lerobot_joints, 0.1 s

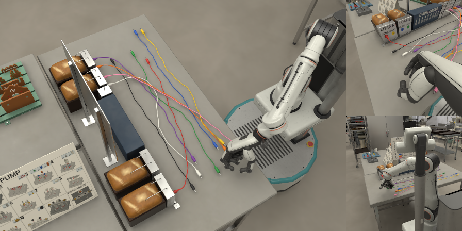R joints -28 -2 122 -44 38 108, 580 235 63, 26 52 -81, 62 -74 -27, 10, tips 24 44 155, 25 89 157, 9 62 105, -14 57 94, -30 56 84. Torso joints 351. Base. Camera 1184 589 1583, -29 -42 -86, -86 51 4
{"j1.pos": -28.4, "j2.pos": -1.8, "j3.pos": 122.1, "j4.pos": -44.0, "j5.pos": 38.2, "j6.pos": 108.4, "grip.pos": 7, "thumb_x.pos": 24.2, "thumb_y.pos": 44.2, "thumb_z.pos": 154.9, "index_x.pos": 24.7, "index_y.pos": 89.2, "index_z.pos": 156.9, "middle_x.pos": 8.7, "middle_y.pos": 61.7, "middle_z.pos": 104.9, "ring_x.pos": -13.9, "ring_y.pos": 56.8, "ring_z.pos": 93.8, "little_x.pos": -30.2, "little_y.pos": 55.8, "little_z.pos": 84.4, "t1.pos": 350.6, "forward.pos": 0.0, "left.pos": 0.0, "turn_left.pos": 0.0}

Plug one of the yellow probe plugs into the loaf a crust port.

{"j1.pos": -23.6, "j2.pos": -4.9, "j3.pos": 126.1, "j4.pos": -37.2, "j5.pos": 30.9, "j6.pos": 95.6, "grip.pos": 7, "thumb_x.pos": 24.2, "thumb_y.pos": 44.3, "thumb_z.pos": 154.9, "index_x.pos": 24.6, "index_y.pos": 88.8, "index_z.pos": 156.5, "middle_x.pos": 8.3, "middle_y.pos": 61.4, "middle_z.pos": 105.1, "ring_x.pos": -14.2, "ring_y.pos": 57.4, "ring_z.pos": 92.9, "little_x.pos": -30.2, "little_y.pos": 55.8, "little_z.pos": 84.3, "t1.pos": 350.5, "forward.pos": -0.1, "left.pos": 0.2, "turn_left.pos": 0.0}
